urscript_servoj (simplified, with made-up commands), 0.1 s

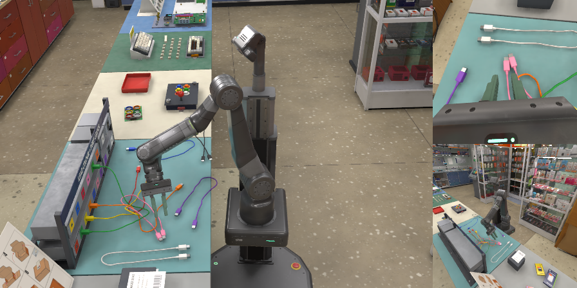R joints 71 23 92 43 71 -107, 283 -355 61, 61 21 -77, 33 -94 0, 25. Torso joints 315. Base. Camera 1596 -13 1228, -83 -8 -54, -8 100 -3
servoj([1.2396, 0.3997, 1.6083, 0.7460, 1.2425, -1.8639])
rq_move(198)
set_torso([0.315])
set_base([0.000, 0.000, 0.0000])

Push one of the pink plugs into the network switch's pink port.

servoj([1.2313, 0.4084, 1.6208, 0.7520, 1.2218, -1.8709])
set_base([0.000, 0.000, -0.0002])
